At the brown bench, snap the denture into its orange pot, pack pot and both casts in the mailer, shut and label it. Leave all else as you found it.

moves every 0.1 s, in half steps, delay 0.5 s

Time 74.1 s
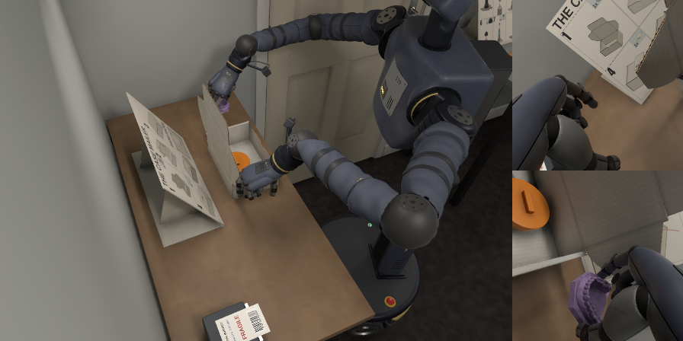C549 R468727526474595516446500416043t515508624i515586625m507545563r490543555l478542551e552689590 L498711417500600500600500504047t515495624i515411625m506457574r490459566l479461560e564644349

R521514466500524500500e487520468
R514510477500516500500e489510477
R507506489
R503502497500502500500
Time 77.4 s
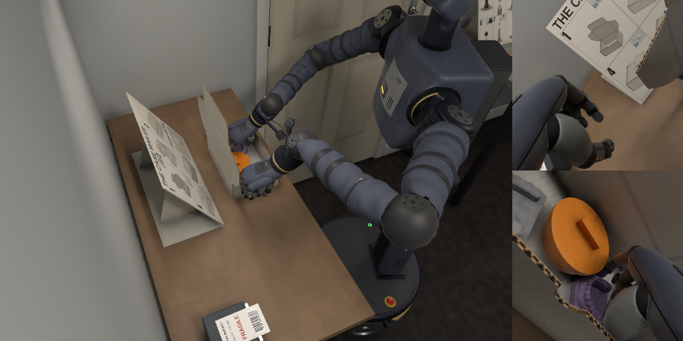C549 R483759505484595526414500449050t514503624i515592625m507545563r490543555l478542551e554710574 L498711417500600500600500504012t515474625i515437626m506457574r490459566l479461560e564644349

Lt501488497i502512496
Rt501500500 Lm500500497r500500497l501499497
Lt499506502i499493502m500500503r500500503l500500502
Lt499505502i498491503m500500502r500500502l500500502
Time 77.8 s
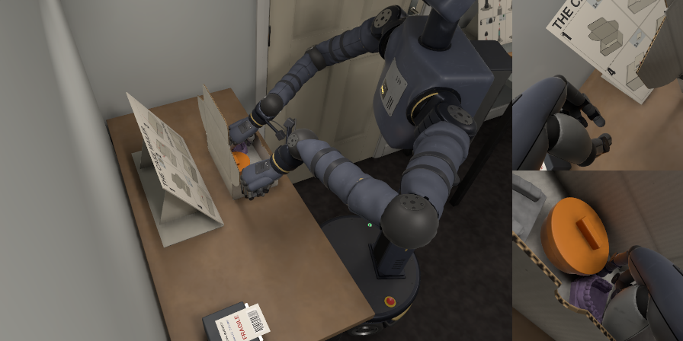C549 R483759505484595526414500449052t514502624i515592625m507545563r490543555l478542551e554710574 L498711417500600500600500504003t515468623i516444624m506456574r490460566l478461559e564644349

Li499493502m500500502r500500502l500501502
Lm500500501r500500501l500500501
hold
R500488500
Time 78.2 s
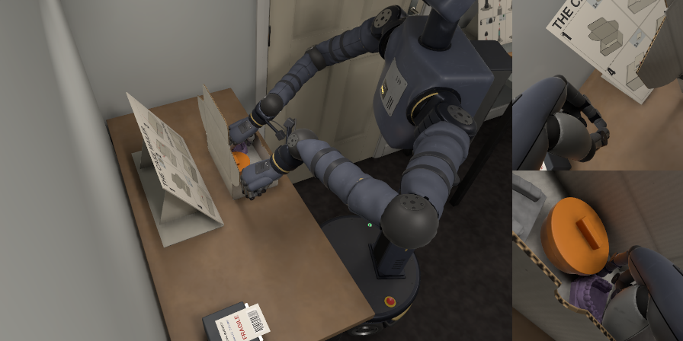C549 R483759505484595526414500449052t514502624i515592625m507545563r490543555l478542551e554710574 L498711417500600500600500504000t516460622i517449623m506456571r490460563l479460557e564644349

R499466498e488484507
R497440497m500499504r500498504l500498503 L499490504499500504500
R498424500i500499500m500498507l500499503 L498472510500498508500
R502412500m500498507r500498507l501497504 L496450516498498516500e499480504
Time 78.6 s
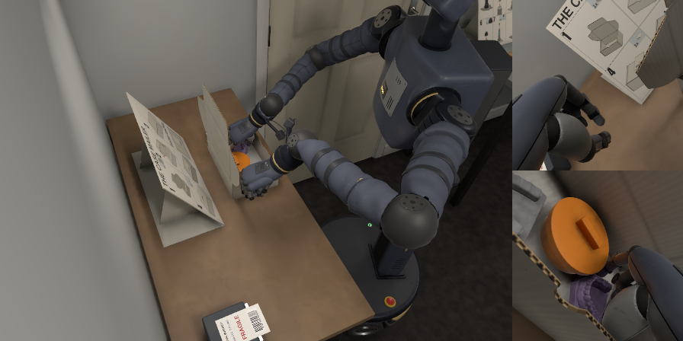C549 R483759505484595526414500449051t514502624i515592625m507545563r490543555l478542551e554710574 L498711417500600500600500504002t515465624i516441625m507456573r490460565l479461559e564644349

R509406498498498500500m500500506r500500504l501499505 L493430521499496522500e499474506
R526406496492498500500m500500505r500500504l500500503 L490416524498496526500e496472509
R549412496485496500500l500500503 L489406526497496530500e493468513
R562416493481494501500r500500502 L488402530496496532500e487466519
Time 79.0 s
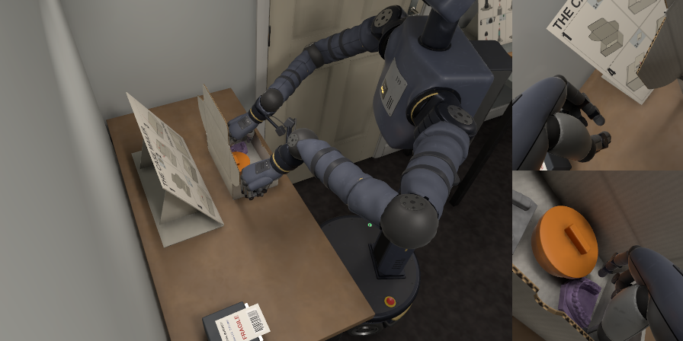C549 R483754505484595526414500449051t515502624i515592625m507545563r490543556l478542551e551707575 L498710417500600500600500504002t515465624i516441625m507456574r490460566l479461559e564644349

R568420492479494501500 L488402530498494532500e486464521
R570420491480494499500r500499501l501500501 L487404534498494534500e481462526
R570418491480496499500r500499501 L483410537496496534500e472464536
R565424504478494499500 L476424548496496534500e459466549
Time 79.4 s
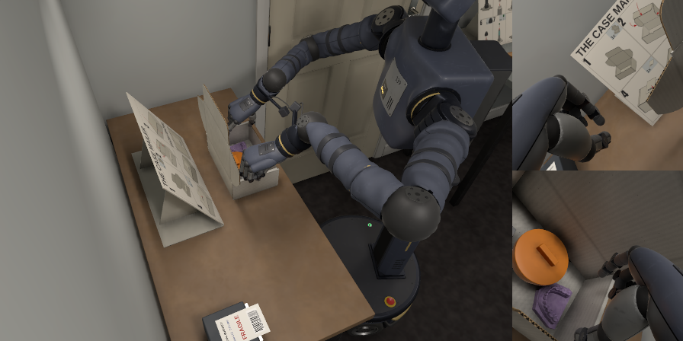C549 R485732504484596523414498448050t515502624i515591625m507543572r490541563l478540557e548701577 L496696421483599498598517506002t515465624i516441625m507456574r490460566l479461559e563639351

R557436527476492498500 L468440560495494536500e445466564
R531470549474492498500 L461460575495494536500e432474582
R492518564474490498500 L454480585496494534500e424486596
R458556560473490499500 L450500591494494533500e421500608
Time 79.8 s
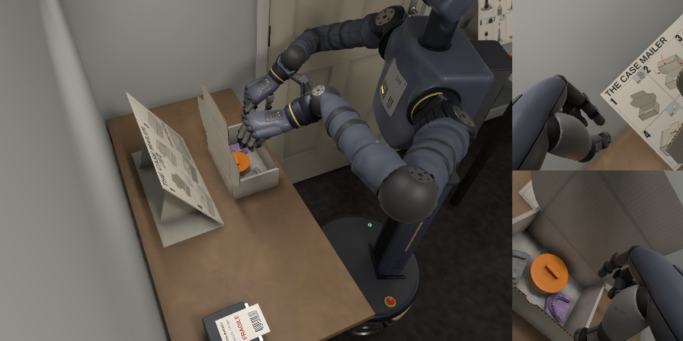C549 R499714502482598508417489445050t515502624i515591625m507543574r490541565l478539559e551697584 L492673428459591495591541510002t515465624i516441625m507456574r490460566l479461559e560631355

R440574543475490500500 L448516590493494535500e424516615
R433584531478492499500 L448530584493496535500e433528617
R430586526479492501500 L449542580494496533500e444538618
R434584525479492501500 L457548574494496532500e454550608
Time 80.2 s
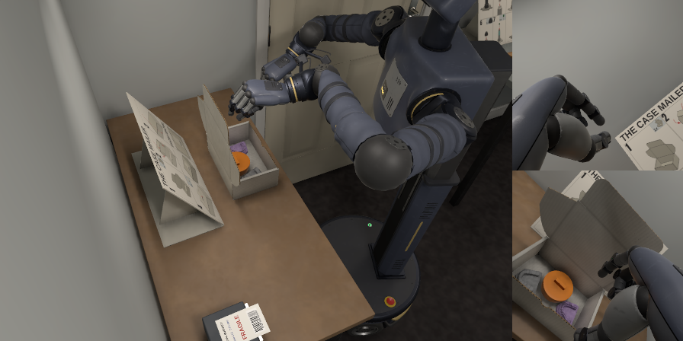C549 R511701504481598492420480444050t515502624i515591625m507543574r490540566l479539559e561691596 L486660438439579491578561511002t515465624i516441625m507456574r490460566l479461559e549624369

R438578526481492501500 L465550565495496530500
R450566520484494500500 L475546549494496523500e475566568
R464548514487496501500 L483534533496498516500e484562539
R478528505494496500500 L490520516500500510500e491544518
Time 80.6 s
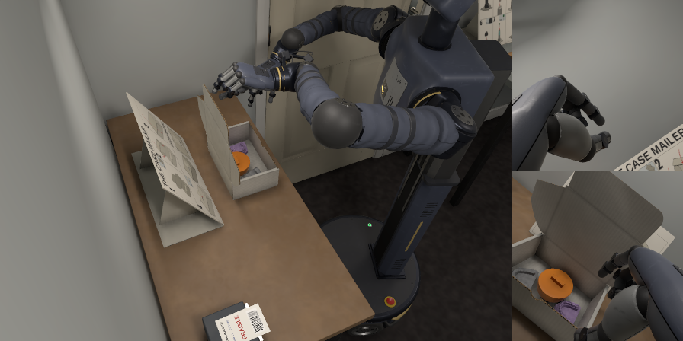C549 R500715515484594471424469443050t515502624i515591625m507543574r490540566l479539559e577688604 L473661460420558484557582511002t515465624i516441625m507456574r490460566l479461559e533626394

R492510500 L497508503e496522507
Le499508498
hold
hold
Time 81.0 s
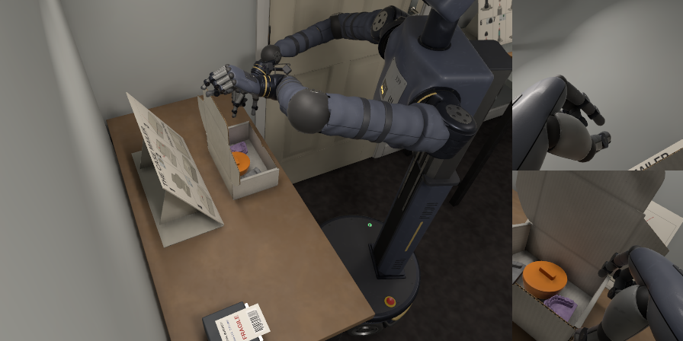C549 R487732520487589456427461443050t515502624i515591625m507543574r490540566l479539559e575695601 L464671474410538479538592508002t515465624i516441625m507456574r490460566l479461559e525639414

hold
R503514503 L497518497498498500500e498520501
R507526504 L497534497e496544499
R509530504 L508530502e497548497
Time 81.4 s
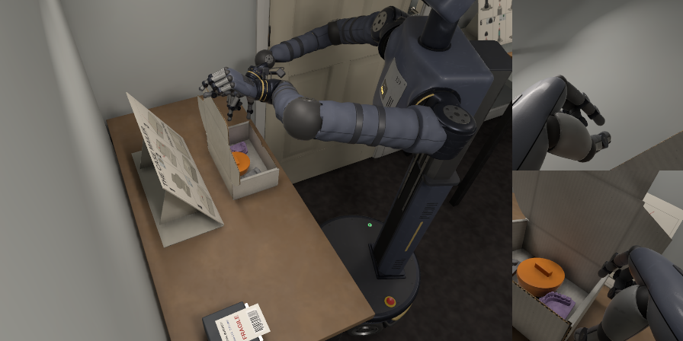C549 R484735521487588454429459443050t515502624i515591625m507543574r490540566l479539559e574698598 L463673476408534479533594508002t515465624i516441625m507456574r490460566l479461559e524645417

R509528506 L517518506e498544493
R509528506e509502498 L524512510e499540498
R507526504e509510496 L526514511e500540500
R503516503e507510496 L524516510t500505501e502540500
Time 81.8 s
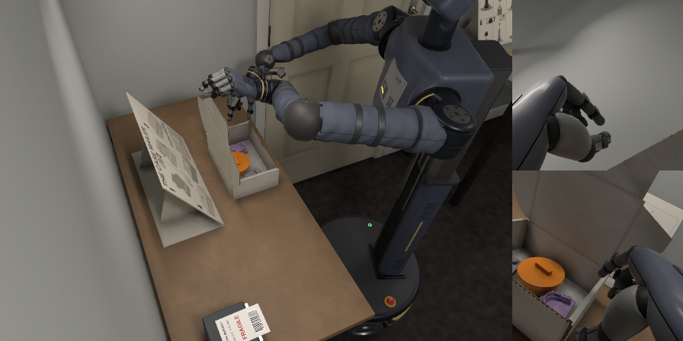C549 R484737521487588454429459443050t515502624i515591625m507543574r490540566l479539559e574698598 L463675476409534478534594508002t515465624i516441625m507456574r490460566l479461559e523647416

R501508502500500500500e502504499 L522520510t500507502e501542502
L518528509t500509502e503546503
R498506500i500497501 L516536508t500512503e505550503
Ri500496501 L507546504t499517504e508554502
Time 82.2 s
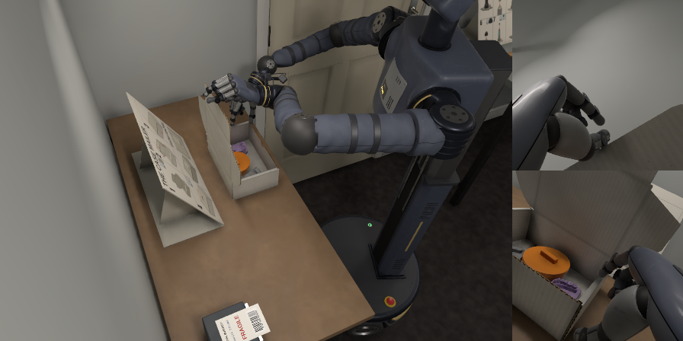C549 R486743522487588454429459443050t515502624i515591625m507543574r490540566l479539559e576700598 L466679477409534478533594508000t515462623i516441625m507456574r490460566l479461559e523656415

Ri500495501 L496560501t499522505e511560499
L486570497t499527506i500501500e514564495
Ri500494501 L483562494t499524504e516562496
Ri500494501 L489552495t500516502e517558496
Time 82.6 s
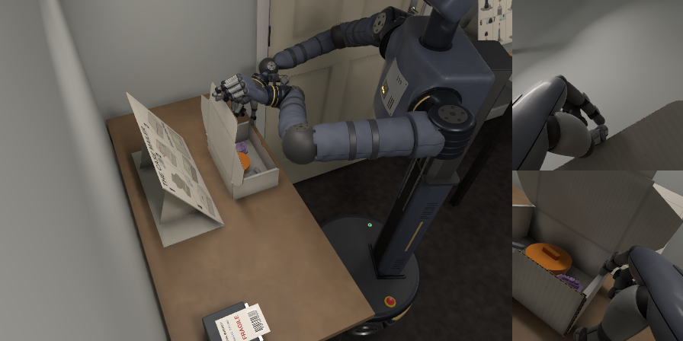C549 R487744523486587453429458443051t515502624i515594625m507543574r490540566l479539559e578701597 L472681480409534478533594508000t516455621i516441625m507456574r490460566l479461559e523665415

L493548496t500509501e519554497
Ri500494500 L495550497t499503500e521552499
L495554497t499501500e523552500
L496552499t499501500e525552500
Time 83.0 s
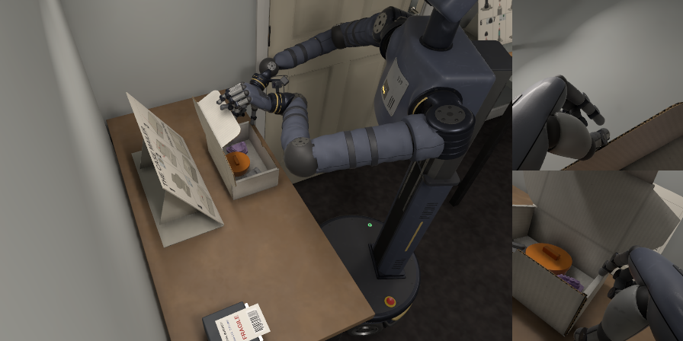C549 R487744523486587453429458443051t515502624i515594625m507543574r490540566l479539559e578702597 L473690481409535478534594508002t515466624i516441625m507456574r490460566l479461559e525676415

L498550500t499501501e526552502
L496548499t499502501e526548502
L495542497t499502501e524540502
Ri499494501 L495528497t499502501e514524501
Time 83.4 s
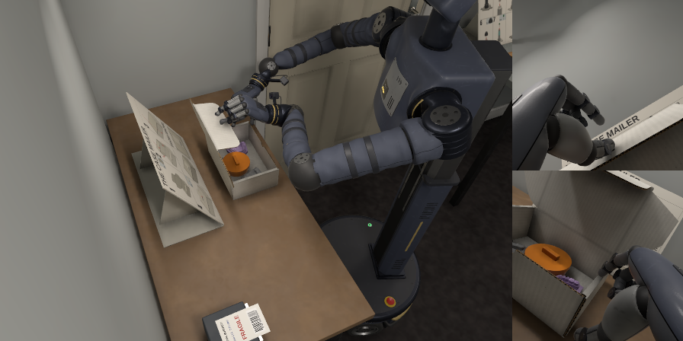C549 R487744523486587453429458443051t515502624i515592625m507543574r490540566l479539559e578701597 L472701480409534478533594508011t515474625i516441625m507456574r490460566l479461559e529688414

Ri499493501 Lt499502501
Lt499502500
Lt499502500
R498502500500500500500 Lt499501500
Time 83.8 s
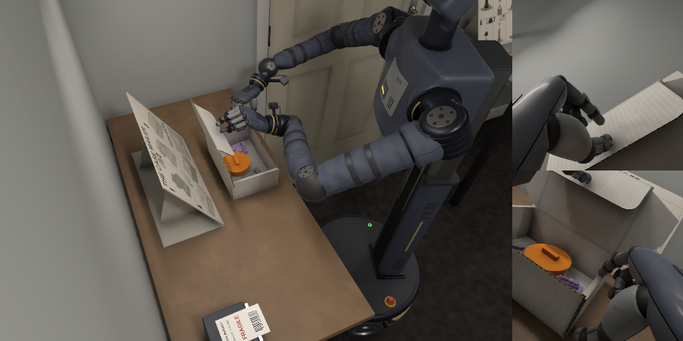C549 R487744523486587453429458443051t515502624i515592625m507543574r490540566l479539559e578702597 L472711480409534478533594508006t515469625i516441625m507456574r490460566l479461559e535699415

hold
Ri500494500
Lt500501500
R500500500500500500500i500495500
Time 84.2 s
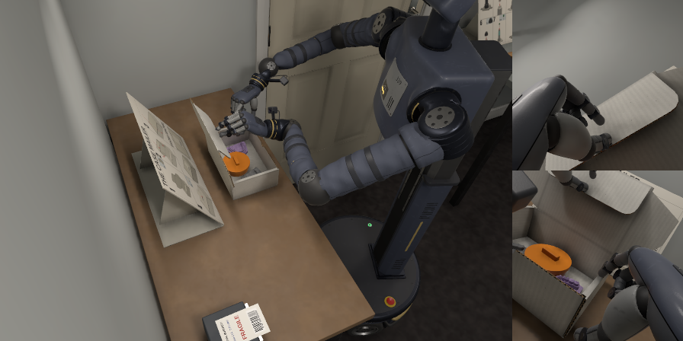C549 R487744522486587453429458443050t515502624i515592625m507543574r490540566l479539559e578702597 L472714480409534478533594508004t515468625i516441625m507456574r490460566l479461559e537702415

Ri500496500 Lt499500500
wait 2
Rt500501500 L502498500t500501500i500499500
Rt500499500i501501501 L516484508t500510500i499491500e510514502
Ri501502501 L533468517t500521499i499483500e520530503
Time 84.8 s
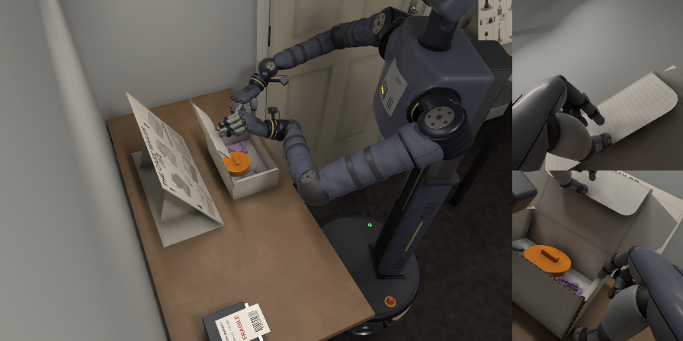C549 R486744522485587452430457444049t515502624i515589625m507543574r490540566l479539559e578702597 L471714480409534478534594508004t515467625i516441625m507456574r490460566l479461559e537702414

L546454522t500532498i499477500e527538507
R500498500i500502500 L553444526t501537496i500475500e533544515
R496484507503500497500 L559438527t501531495e531538524
R492466515i500502499 L561432528t500507500e527532532
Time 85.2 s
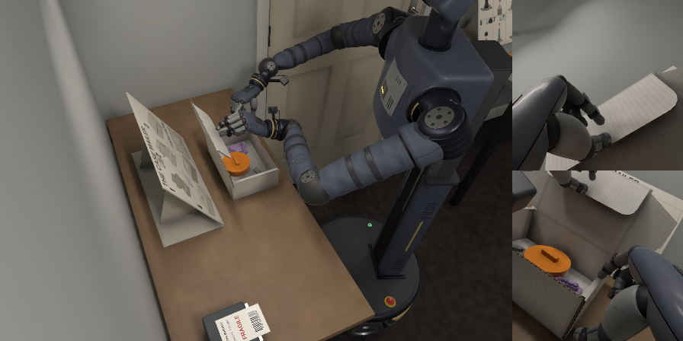C549 R486744522485587452430457444049t515502624i515589625m507543574r490540566l479539559e578702597 L472713480409534478533594507004t515467625i516440625m507456574r490460566l479461559e537702414

R487450517497502503500 L560424525t500492503e526528537
R479444517492502508500 L553418519502500500500t500488503e519518540
R468440513487504517500 L530408505503502497500e497494530
R457440508482506522500 L506404485504502493500t500497500e478476513
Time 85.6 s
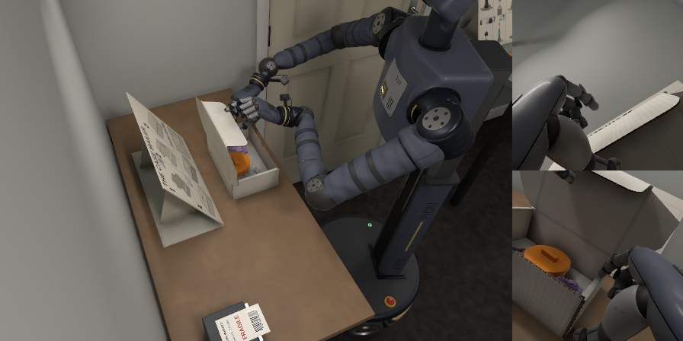C549 R487744523485587452429457444051t515501624i516591626m507543574r490540566l479539559e578702597 L481704484409535478534594508048t515499623i515415626m507456574r490460566l479461559e542710416

R451442504479506526500 L487420451506504491500e478478482
R449440506481506528500 L478444422509504490500e486486449
R451438504481506528500 L475470403508504492500e499496423
R451438504479506528500 L472490396508502494500e510502410
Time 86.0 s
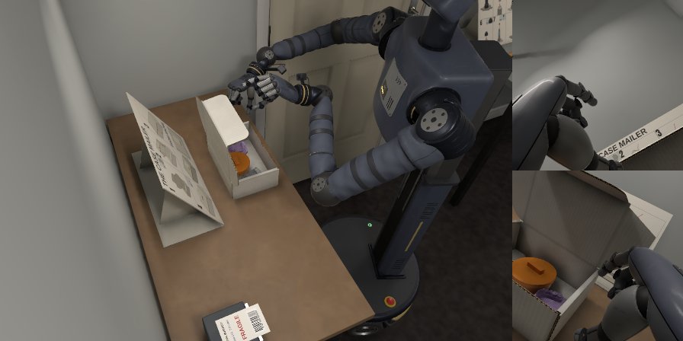C549 R482732527482585450430453446052t515501624i516593625m507543574r490540566l479539559e577698600 L495685490409536479535593508055t515501624i515407626m507456574r490460566l479461559e547715424

R450440504479506528500 L471498394508502494500e518502403
R445442505481508528500 L471498396508504492500e524496403
R432452499481508526500 L472504396506504491500e531494403
R419464494484508523500 L472510396506502491500e539492403
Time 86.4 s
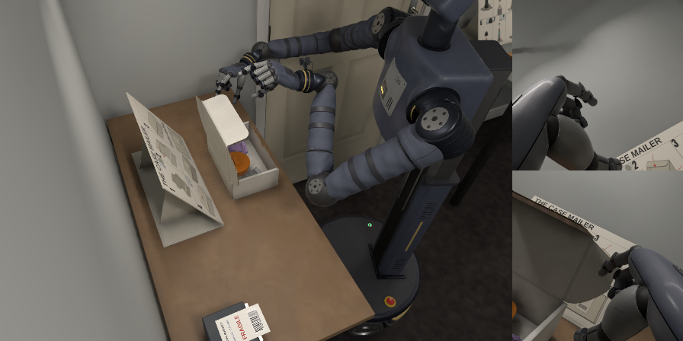C549 R473720528466573441438435456052t515501624i516593625m507543574r490540566l479539559e576704595 L492671480411543482541590511053t515499624i515407626m507456574r490460566l479461559e543711420

R413486486490510514500 L471526400509502490500e551494405
R415510479498510501500 L475546409511504490500e564496411
R438532476505508487500 L481568427511504490500e570504427
R465542477511508474500 L487584445511502490500e569510445
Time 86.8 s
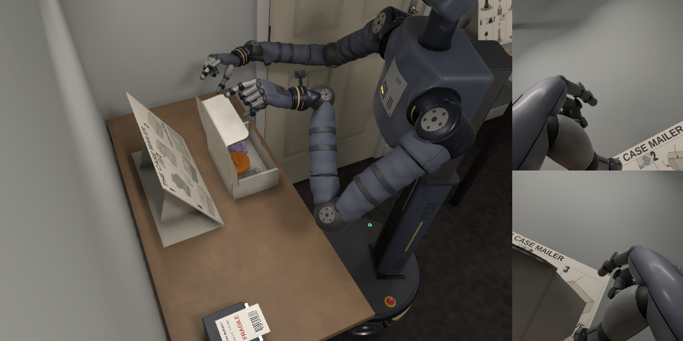C549 R459704529447551433454416472052t515501624i516593625m507543574r490540566l479539559e571714584 L485670455414550488548586516053t515499624i515407626m507456574r490460566l479461559e547711399

R484546482514508470500 L492596467510502492500e565516465
R496540484513506472500 L496602483510502492500e557518479
R499530489509504480500 L497602489508502492500e548520489
R500522494508502485500 L498596491508502494500e542518496
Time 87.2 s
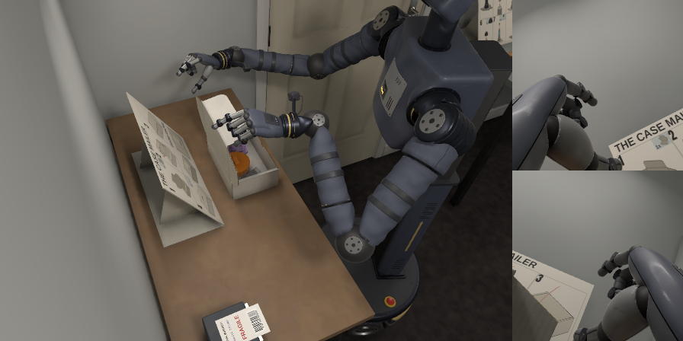C549 R440703525440544433458412479052t515501624i516593625m507543574r490540566l479539559e556715569 L479678434418557494555581520053t515499624i515407626m507456574r490460566l479461559e558710378

R501512496 L499578496505502495500e531514500
L500552498505500497500
L500526498503500497500
R500500500 L500508500
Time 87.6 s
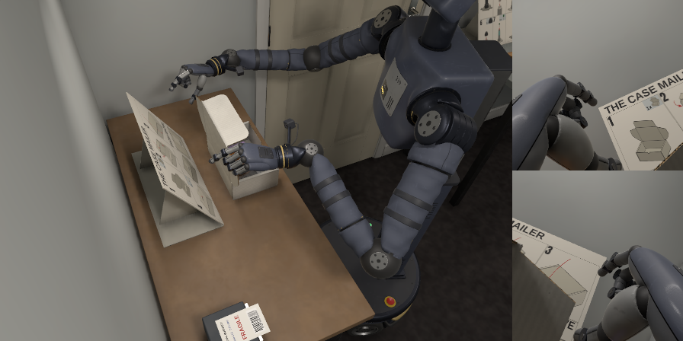C549 R437713521448561440440424474052t515501624i516593625m507543574r490540566l479539559e552710572 L478699428422562500560576525053t515499624i515407626m507456574r490460566l479461559e572713369

hold
hold
R503498486498500501500 L493498511499500504500
R508498475497500503500 L487498519499502506500
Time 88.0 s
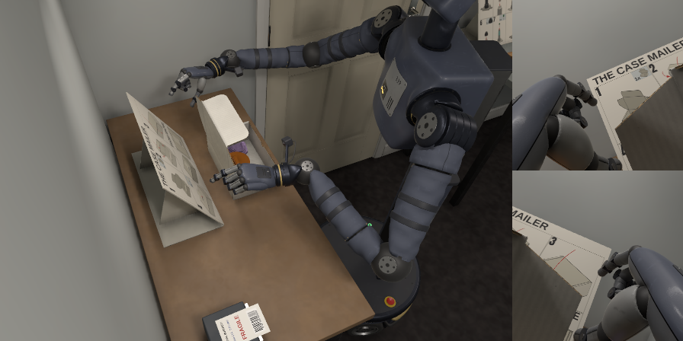C549 R437715520451565442437427473052t515501624i516593625m507543574r490540566l479539559e551707574 L478715427424565503563572528053t515499624i515407626m507456574r490460566l479461559e579716369

R516500479 L497498522499502506500
R523498489500500502500 L509498523499500504500
R528498495499500504500 L517498523
R530500495t503499500 L519498523500498502500
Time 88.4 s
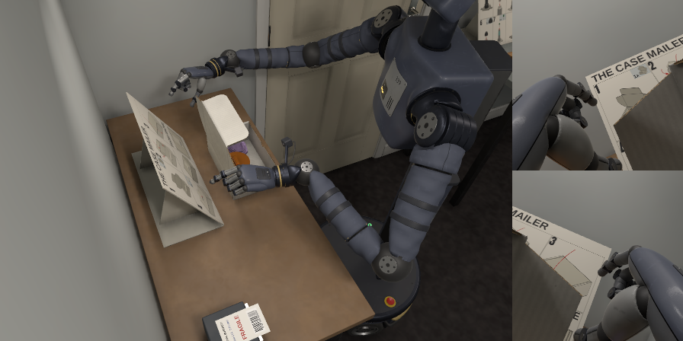C549 R437715520450565442437427473052t515501624i516593625m507543574r490540566l479539559e551707574 L477715427424565503563572528053t515499624i515407626m507456574r490460566l479461559e580716369

R533500494498502501500t506499500 L521500524499496504500
R534502494498506501500t508499501 L522500526500494502500t507500501e500516525
R536502495498508501500t511500501 L524500529501492502500t510500501e497520530
R537502491496508501500t513501501 L521502530501490504500t512500502e499524539
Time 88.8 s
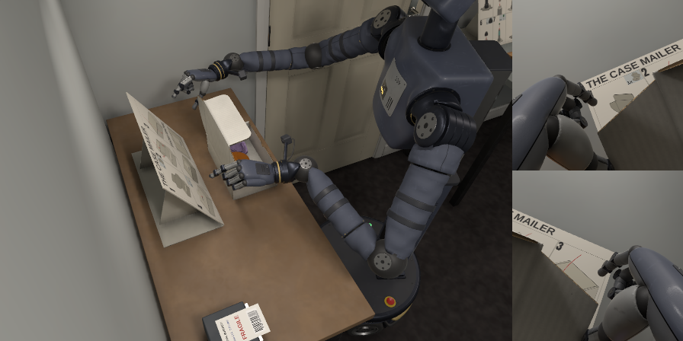C549 R440715517449563442438426474052t511501624i516593625m507543574r490540566l479539559e553709575 L477715431422563503561575526053t512499624i515407626m507456574r490460566l479461559e578719373

R538504487496510501500t513501501 L520504534500488502500t512499501e499526545
R537504483498510501500 L518504535500488502500t510500501e496524549
R537504485497508503500e492420558 L511506538501492504500t507500500
R533506490498506501500e502456532 L508504535501494504500
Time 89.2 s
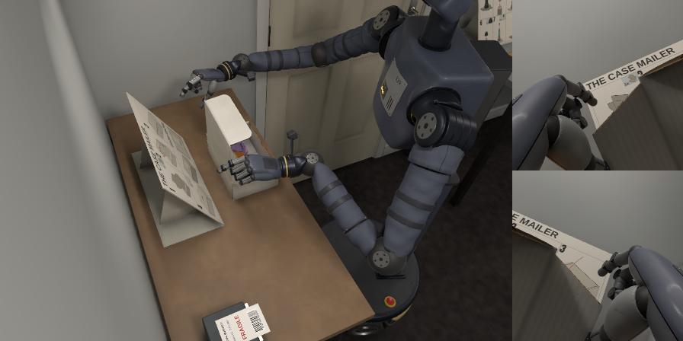C549 R447714517446562443440424475053t508500623i516593625m507543574r490540566l479539559e559710579 L482714436421561500559576527053t508500623i515407626m507456574r490460566l479461559e579721376

R523504489498504500500t502501500e503482513 L506502524500496502500t502500500
Rt501500500e501494504 Lt501500500
Rt500499500 Lt500500499
Rt499499500 Lt499500500
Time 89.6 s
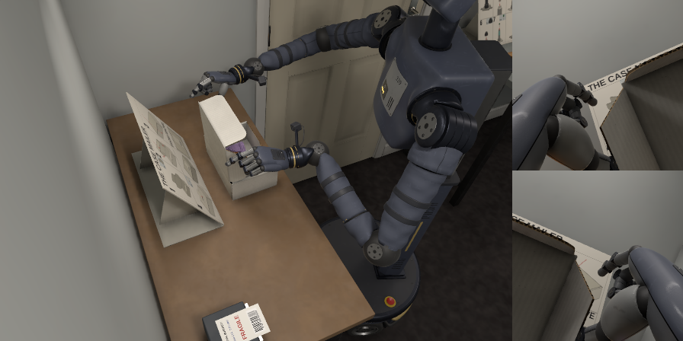C549 R455714515441560446439423480052t519501625i516593625m507543574r490540566l479539559e562700590 L487714443420560494555577531053t518499625i515407626m507456574r490460566l479461559e579726384

Rt499499500 Lt499500500
Rt499499500 Lt499500500
Rt499499500 Lt499500500
hold
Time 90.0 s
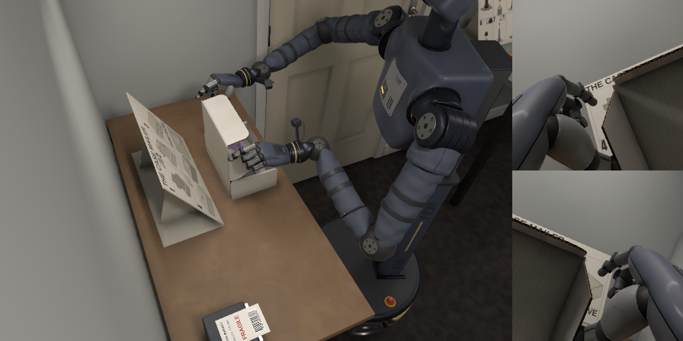C549 R459715514440559447439422483051t519502625i516593625m507543574r490540566l479539559e562694595 L488715447419559493554578532053t519499625i515407626m507456574r490460566l479461559e578729390

hold
Rt500499499
R501500496500498500500 L499500504500502500500
R503500488500490500500 L493502513500508498500t500500499
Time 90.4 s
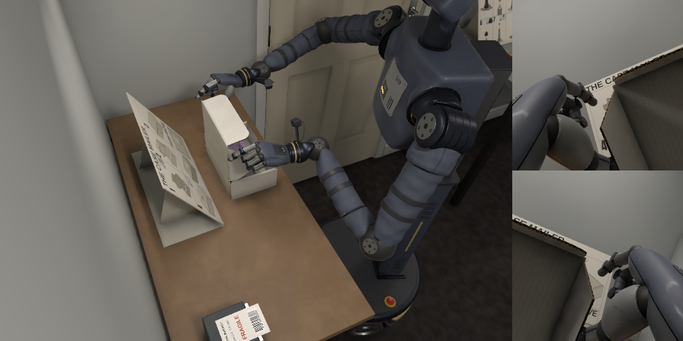C549 R459715514440559447439422483052t516501625i516593625m507543574r490540566l479539559e562694595 L488715447419559493554578532053t516499625i515407626m507456574r490460566l479461559e578728390

R501502480503482497500 L486502521499514496500
R501504480505478495500 L486502521500520494500t501500500
R501504482507476496500t502501501 L485502517500524492500
R502504482507472496500 L486500513498528491500
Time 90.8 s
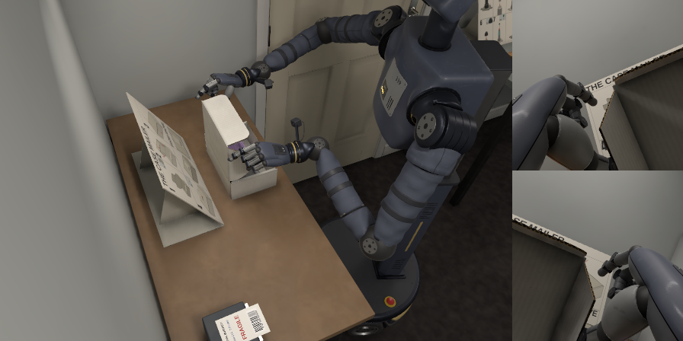C549 R459715513440559446439422482052t515501624i516593625m507543574r490540566l479539559e562694595 L488715447419559493554578532053t515499625i515407626m507456574r490460566l479461559e578728390

R502500482507468496500 L488500514499532489500
R507502481507466496500t503501500 L494502515498532491500t503499501
R514504479504466499500 L499504522497532497500i503501500e492470459
R528508480500472510500 L509510529492526508500t504499501i505502501e502486474
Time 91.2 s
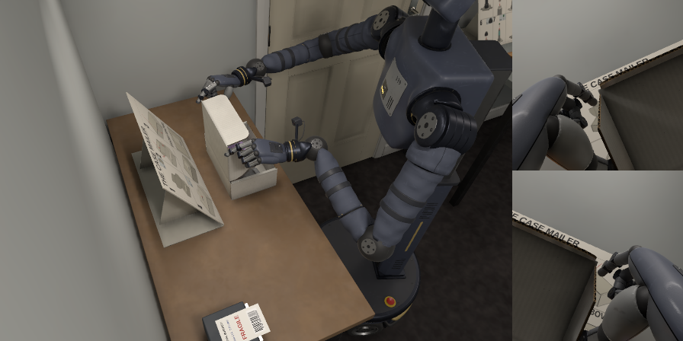C549 R460715509449562440441425472053t514500624i516593625m507543574r490540566l479539559e565706588 L485715451421562502560576524053t513499624i515407626m507456574r490460566l479461559e576727388

R532512496494488525500t503502501i503498501 L521512522486512523500t503497501i503503501
R534516511488496532500t503503501i502498501 L533518517484504531500t501491501i500508501m500500499r500500499l500500499
R536520513485498533500 L533520517485500533500t500485500i500514501m500500497r500500497l501500497
R532522512485500533500i501498501 L530524514485500533500t501484500i501515501
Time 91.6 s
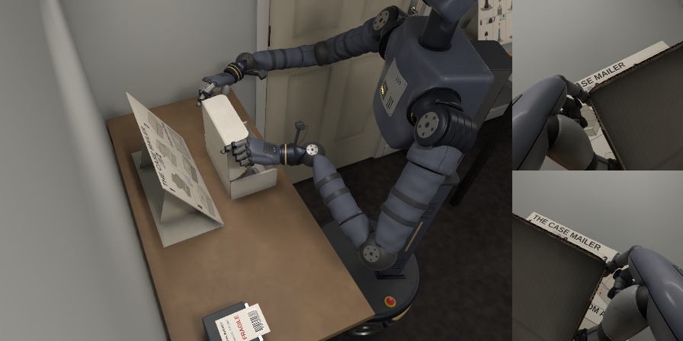C549 R460715508465567434447428456053t514500624i511594624m507543574r490540566l479539559e561710581 L484715453427566517568572509055t514500624i511405625m507456574r490460566l479461559e574722379

R529524509483502533500m499501501 L528526513485500533500m500500497r500500497l501499497
R525526508483500533500t501503501i499497501 L526530513486500532500t502494500i500506500m500500497r500500497e520510509
R523528508486500532500t501509501i499492501m500500499r500500499l500500499 L524532512486500532500t502499500i499502500m500500497r500500497l500500498e511506507
R517524504489500526500t501514501i500487500m500500497r500500497l500500497 L518528509489500528500t503501500i500499500m500500497r500500497l500500498
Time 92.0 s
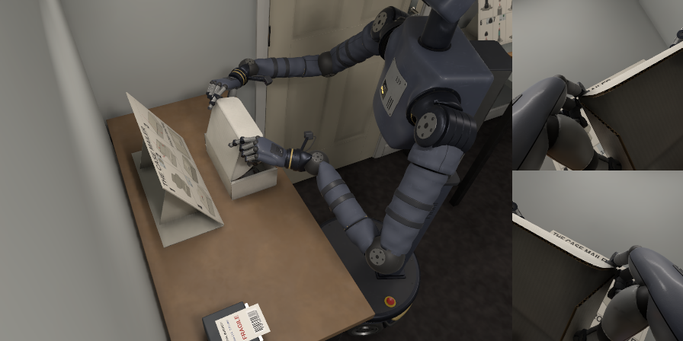C549 R467717507460556427466417456054t515499624i516594625m507543574r490540566l479539559e566718575 L489717459418555519555583495051t514498625i515409626m507456573r490460565l478461559e579722377

R512520503491500518500t501516501i500486500 L513522507493500521500t502502500i500499500m500500497r500499498
R506512501493500511500t501513500m500500497r500500497l501500497 L507514504495500511500t502503500i500498500m500500499r500498500
Rt502508499i500494499m500500497r500500497 Lt502499500i500502500m500500502r500499502l500500501
R499504498500500500500t502505499i500497499m500500497l501501498 Lt502506500i500495500m500500503l500500502
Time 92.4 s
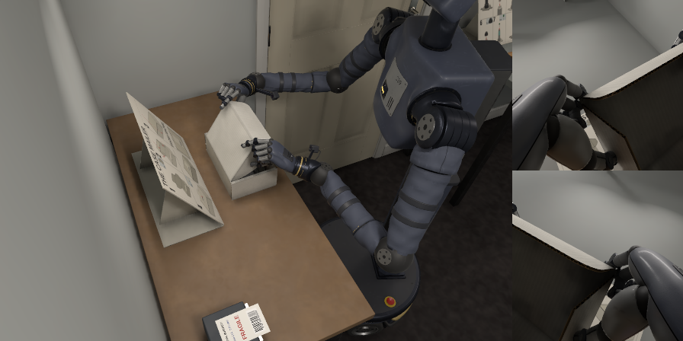C549 R473722510448535422488407466054t515499625i516592626m506544575r490540566l479539559e575728564 L494721461407535514533593485039t513490625i515416626m507456569r490460561l479460555e585726379

Rt502502499i500500499m500500497r500500497l500500498 Lt502500500i500501500m500500503r500501502l500501503
R499502498500500500500t502499500i500503500m500500497r500501498l500501498 Lt502503500i500498500m500500503r500501502
R499500498t502498500i500503500l500501500 Lt503504500i500496500r500500502
Rt502504500i500497500m500500501r500501501l500500501 Ll500500501
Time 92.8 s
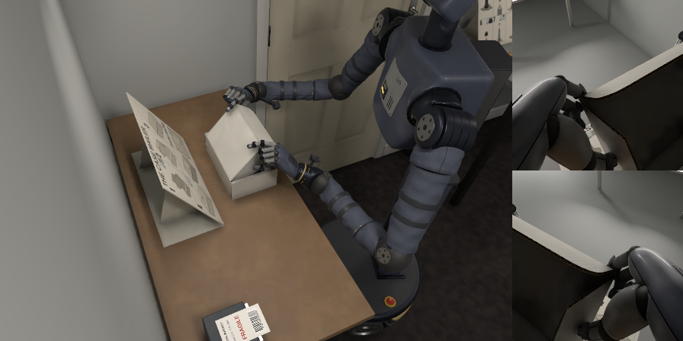C549 R476724511444524420500404472037t513511625i516581626m506544571r490540562l479539556e577731558 L497725462404524512521596480042t513491624i515414626m507456567r490459560l479460554e586727380

Rt502497500i500507500m500500502r500500502l500499502 Lm500500501r500500501
Rt502503500i500497500m500500503r500500503l500499502 Lt503504500i500498499m500500503r499500502l500500502
Rm500500503l500500502 Lt503504500
R496496501505500503500t502499500i500496500r499500502l500500502 L499498498494500499500t503504500r500500502
